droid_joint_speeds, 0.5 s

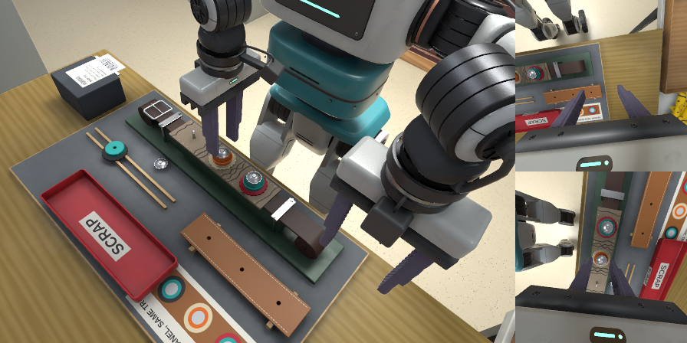R joints 114 12 -103 97 -67 80 -9, 400 2 131, 0 -1 -100, 100 -1 0, 40. L joints 107 54 -86 93 101 -106 38, 470 310 202, 0 0 -100, 3 100 0, 78. Torso joints 351. Base. Camera 703 304 602, -50 -35 -79, -65 76 7

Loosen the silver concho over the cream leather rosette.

[0.08, -0.04, -0.17, 0.02, 0.08, -0.16, 1.07, 0.68, 0.00, 0.00, 0.00, 0.00, 0.00, 0.00, 0.00, 0.39, 0.001, 0.000, 0.000, 0.000]
